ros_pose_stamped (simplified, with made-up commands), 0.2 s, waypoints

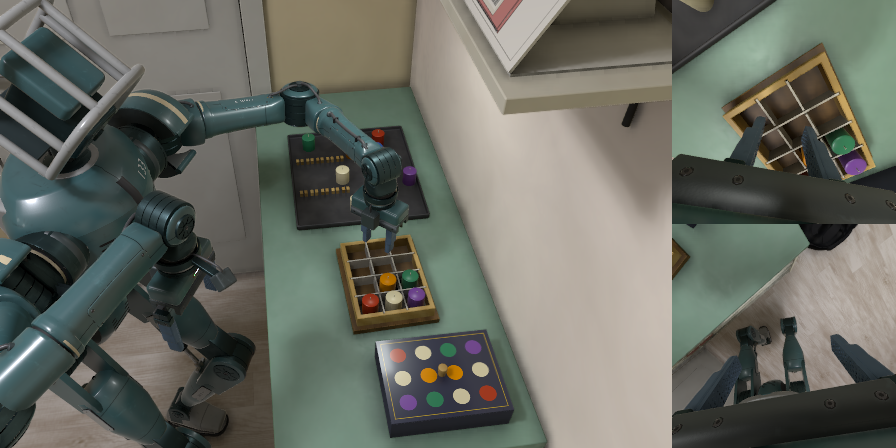R 319 -150 1093, 0 0 -100, 0 -100 0, 110. L 516 251 906, 0 0 -100, 95 -30 0, 46. Base. Camera 712 -618 1865, -22 66 -71, 95 30 -1
right_pose: {position: {x: 0.3190, y: -0.1496, z: 1.0932}, orientation: {x: -1.000, y: 0.000, z: 0.000, w: 0.001}}
right_gripper: {position: 0.1100}
left_pose: {position: {x: 0.5158, y: 0.2508, z: 0.9063}, orientation: {x: 0.808, y: 0.590, z: 0.002, w: 0.001}}
left_gripper: {position: 0.0457}
base: {forward: 0.0000, left: 0.0000, turn_left: 0.000}

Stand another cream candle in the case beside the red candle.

right_pose: {position: {x: 0.3189, y: -0.1496, z: 1.0933}, orientation: {x: -1.000, y: 0.000, z: 0.000, w: 0.000}}
left_pose: {position: {x: 0.4836, y: 0.3062, z: 0.9062}, orientation: {x: 0.807, y: 0.590, z: 0.000, w: -0.001}}
base: {forward: -0.0001, left: 0.0000, turn_left: 0.000}
